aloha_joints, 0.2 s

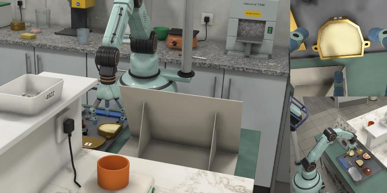R joints -4 33 89 0 50 -141, 534 36 70, 0 0 -100, -82 58 0, 100, tips 0 -58 147, 50 29 147, -50 29 147. Torso joints 271. Base. Camera 1974 621 741, -90 -27 -35, -30 95 3
[-0.063, 0.570, 1.558, -0.006, 0.873, -2.460, 0.70, 0.000, -0.058, 0.147, 0.050, 0.029, 0.147, -0.050, 0.029, 0.147, 0.271, 0.000, 0.000, 0.000]

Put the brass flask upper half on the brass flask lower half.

[-0.065, 0.587, 1.566, -0.007, 0.848, -2.456, 0.70, 0.000, -0.058, 0.147, 0.050, 0.029, 0.147, -0.051, 0.028, 0.147, 0.271, 0.000, 0.000, 0.000]
